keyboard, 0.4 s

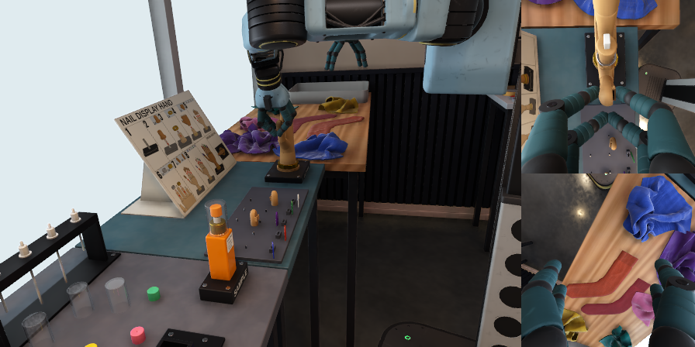R 296 157 1432, 0 100 0, -96 0 -28, 112, tips 19 -66 131, 19 66 131, -19 66 131, -19 -66 131. L 30 267 1018, 13 94 32, 95 -3 -31, 15, tips 19 14 130, 19 -17 130, -19 -5 128, -19 6 127. Base. Camera 1275, -3 36 93, 100 7 0

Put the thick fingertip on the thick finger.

L> z10 thumb 0 5 0 index 0 -6 1 middle 0 -5 1 ring 0 5 1
